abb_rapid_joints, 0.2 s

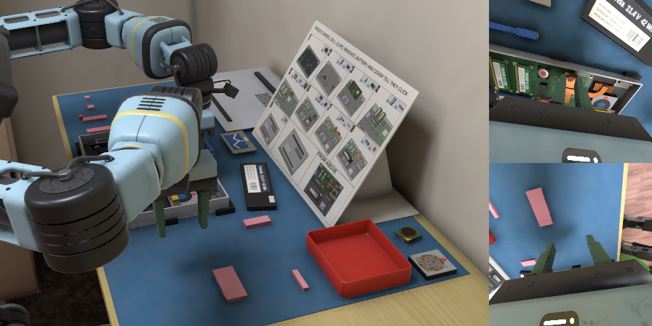R joints 143 59 -105 121 -80 87 -30, 439 -268 95, 1 -1 -100, -100 -1 -1, 60. L joints 124 13 -93 82 -87 88 69, 545 21 47, 0 -1 -100, 1 -100 1, 17. Torso joints 342. Base. Camera 230 -1154 734, 29 82 -50, 94 -33 1
T_ROB_R: MoveAbsJ [142.5,58.6,-105.2,121.4,-79.9,87.0,-29.7], vmax, fine, tool0;
T_ROB_R: g_MoveTo 59.9;
T_ROB_L: MoveAbsJ [124.2,13.0,-93.1,81.8,-86.8,87.6,69.4], vmax, fine, tool0;
T_ROB_L: g_MoveTo 16.7;
Set_torso [341.6];
Set_base [0.0,0.0,0.0];

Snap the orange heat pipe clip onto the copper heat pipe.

T_ROB_L: MoveAbsJ [124.6,12.9,-92.8,81.6,-86.5,88.0,69.3], vmax, fine, tool0;
